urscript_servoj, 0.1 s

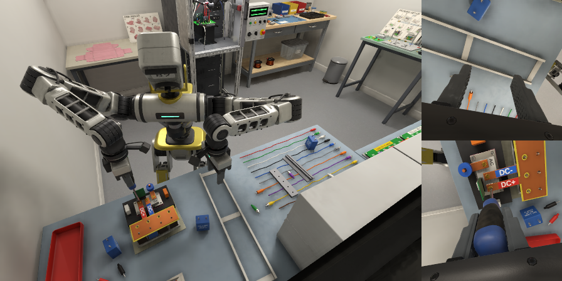R joints 143 27 -127 106 -46 75 121, 385 -115 238, 0 0 -100, 90 44 0, 29. L joints 123 48 -100 113 -64 96 2, 371 179 239, 0 0 -100, -89 -46 0, 55. Torso joints 392. Base. Camera 797 152 807, -72 2 -69, 2 100 0
servoj([2.5033, 0.4774, -2.2083, 1.8563, -0.8077, 1.3113, 2.1186]) # right
rq_move(188) # right
servoj([2.1501, 0.8351, -1.7369, 1.9679, -1.1109, 1.6689, 0.0279]) # left
rq_move(128) # left
set_torso([0.392])
set_base([0.000, 0.000, 0.0000])

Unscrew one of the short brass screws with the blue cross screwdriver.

servoj([2.4836, 0.4925, -2.2000, 1.8774, -0.8329, 1.3072, 2.1378]) # right
rq_move(254) # right
servoj([2.1489, 0.8351, -1.7380, 1.9698, -1.1129, 1.6672, 0.0289]) # left
set_base([0.000, 0.000, 0.0002])
